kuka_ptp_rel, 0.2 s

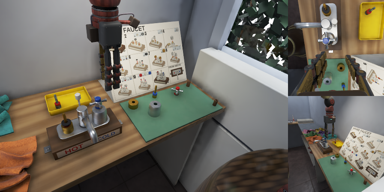R joints -27 16 35 91 1 37 -84, 520 255 1049, 0 1 -100, 93 36 0, 51. Torso joints 380. Camera 57 256 1350, 76 -20 -62, -19 -98 9

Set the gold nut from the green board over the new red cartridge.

PTP_REL {A1 4.26, A2 2.50, A3 0.70, A4 -1.47, A5 0.07, A6 -1.74, A7 -4.32}
